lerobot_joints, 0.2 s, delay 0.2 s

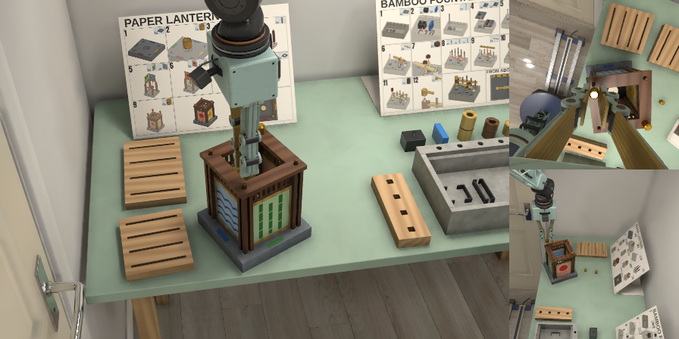R joints 26 28 108 -1 45 -36, 657 -314 266, -2 -1 -100, 19 -98 1, 18. Torso joints 147. Base. Camera 774 563 1019, -11 -74 -66, -99 16 -1
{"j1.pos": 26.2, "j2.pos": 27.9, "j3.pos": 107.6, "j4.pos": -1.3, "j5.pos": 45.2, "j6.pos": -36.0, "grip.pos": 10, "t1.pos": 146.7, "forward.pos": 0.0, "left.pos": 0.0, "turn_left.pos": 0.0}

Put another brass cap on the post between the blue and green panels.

{"j1.pos": 26.3, "j2.pos": 28.9, "j3.pos": 108.7, "j4.pos": 0.0, "j5.pos": 42.4, "j6.pos": -37.0, "grip.pos": 1, "t1.pos": 146.8, "forward.pos": -0.1, "left.pos": 0.1, "turn_left.pos": 0.0}
